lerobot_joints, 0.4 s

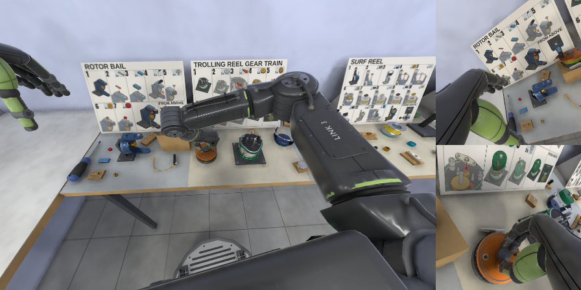R joints 96 9 -105 93 75 -106 145, 470 -51 49, -1 1 -100, 46 -89 -1, 16, tips 15 32 124, 23 63 125, 6 61 124, -10 42 56, -22 42 51. L joints 106 59 -59 114 86 -106 52, 416 262 328, 0 0 -100, -100 0 0, 96, tips 15 12 123, 21 -106 124, 4 -106 125, -13 -107 122, -28 -104 102. Torso joints 329. Base. Camera 97 -15 495, 64 -15 -75, -22 -98 0
{"right_j1.pos": 95.9, "right_j2.pos": 8.9, "right_j3.pos": -104.6, "right_j4.pos": 93.3, "right_j5.pos": 75.0, "right_j6.pos": -106.1, "right_j7.pos": 145.4, "right_grip.pos": 16, "right_thumb_x.pos": 15.2, "right_thumb_y.pos": 31.5, "right_thumb_z.pos": 124.0, "right_index_x.pos": 23.2, "right_index_y.pos": 62.9, "right_index_z.pos": 124.7, "right_middle_x.pos": 6.1, "right_middle_y.pos": 61.4, "right_middle_z.pos": 124.0, "right_ring_x.pos": -9.9, "right_ring_y.pos": 42.2, "right_ring_z.pos": 56.2, "right_little_x.pos": -21.7, "right_little_y.pos": 41.6, "right_little_z.pos": 50.6, "left_j1.pos": 106.5, "left_j2.pos": 59.5, "left_j3.pos": -59.4, "left_j4.pos": 114.5, "left_j5.pos": 85.7, "left_j6.pos": -105.9, "left_j7.pos": 51.7, "left_grip.pos": 100, "left_thumb_x.pos": 15.1, "left_thumb_y.pos": 12.0, "left_thumb_z.pos": 123.1, "left_index_x.pos": 21.1, "left_index_y.pos": -105.7, "left_index_z.pos": 124.2, "left_middle_x.pos": 4.0, "left_middle_y.pos": -106.2, "left_middle_z.pos": 125.3, "left_ring_x.pos": -12.5, "left_ring_y.pos": -106.9, "left_ring_z.pos": 121.5, "left_little_x.pos": -28.1, "left_little_y.pos": -104.4, "left_little_z.pos": 102.2, "t1.pos": 329.3, "forward.pos": 0.0, "left.pos": 0.0, "turn_left.pos": 0.0}

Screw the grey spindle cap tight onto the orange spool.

{"right_j1.pos": 98.1, "right_j2.pos": 4.8, "right_j3.pos": -108.3, "right_j4.pos": 85.4, "right_j5.pos": 85.0, "right_j6.pos": -106.8, "right_j7.pos": 155.0, "right_grip.pos": 22, "right_thumb_x.pos": 14.9, "right_thumb_y.pos": 27.8, "right_thumb_z.pos": 124.1, "right_index_x.pos": 23.4, "right_index_y.pos": 67.0, "right_index_z.pos": 124.6, "right_middle_x.pos": 6.1, "right_middle_y.pos": 65.7, "right_middle_z.pos": 124.1, "right_ring_x.pos": -9.9, "right_ring_y.pos": 41.5, "right_ring_z.pos": 56.2, "right_little_x.pos": -21.2, "right_little_y.pos": 41.2, "right_little_z.pos": 51.4, "left_j1.pos": 106.5, "left_j2.pos": 59.4, "left_j3.pos": -59.4, "left_j4.pos": 114.5, "left_j5.pos": 85.8, "left_j6.pos": -105.9, "left_j7.pos": 51.8, "left_grip.pos": 100, "left_thumb_x.pos": 15.1, "left_thumb_y.pos": 12.0, "left_thumb_z.pos": 123.1, "left_index_x.pos": 21.1, "left_index_y.pos": -105.6, "left_index_z.pos": 124.2, "left_middle_x.pos": 4.0, "left_middle_y.pos": -106.2, "left_middle_z.pos": 125.3, "left_ring_x.pos": -12.5, "left_ring_y.pos": -106.9, "left_ring_z.pos": 121.5, "left_little_x.pos": -28.1, "left_little_y.pos": -104.4, "left_little_z.pos": 102.2, "t1.pos": 330.2, "forward.pos": 0.0, "left.pos": 0.0, "turn_left.pos": 0.0}
